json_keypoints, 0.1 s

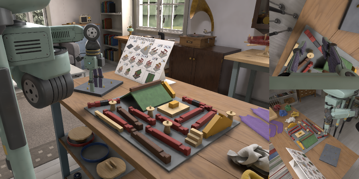R 491 217 911, 0 1 -100, 82 57 0, 50. Base. Camera 65 -613 1253, 58 73 -37, 78 -62 0
{"arm": {"points": [490.5, 216.3, 1031.3, 462.1, 197.2, 911.1, 519.1, 237.3, 911.4]}, "base": [0.0, 0.0, 0.000]}

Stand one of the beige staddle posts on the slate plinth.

{"arm": {"points": [511.8, 173.9, 1018.3, 480.5, 157.7, 898.4, 542.0, 190.5, 898.1]}, "base": [-0.1, -0.1, 0.000]}
